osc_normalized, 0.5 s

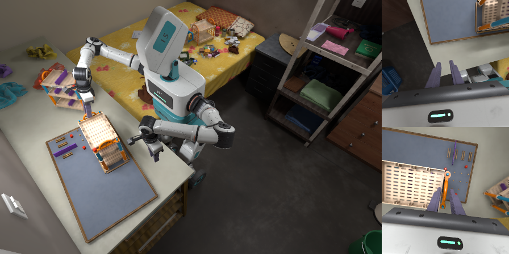R 471 -248 268, 21 -3 -98, -15 -99 0, 27. L 379 220 262, 0 0 -100, -15 -99 0, 27. Base. Camera 650 701 1218, -44 -41 -80, -70 71 3

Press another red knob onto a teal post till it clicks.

[-0.042, -0.069, 0.253, 0.012, 0.062, -0.348, 0.57, 0.000, 0.000, 0.000, 0.000, 0.000, 0.000, 0.57, 0.000, 0.000, 0.000]
